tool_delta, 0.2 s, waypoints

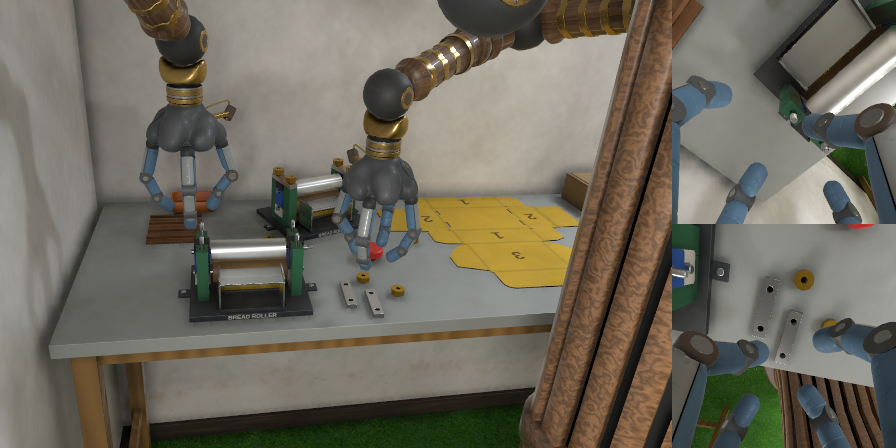R 100 476 944, 1 100 0, 94 -1 -35, 46, tips 0 -33 179, 49 0 179, 0 33 179, -50 0 179. L -238 414 971, 1 100 0, 98 -1 22, 55, tips 0 37 179, 76 0 182, 0 -37 179, -74 0 181. Base. Camera 594, 3 41 91, 100 -6 0

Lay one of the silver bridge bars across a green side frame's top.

R499508549501500522500t500500500i487500500r512500500 L525484493501500500501t500500500i496500499m500500500r503500499 B500500500
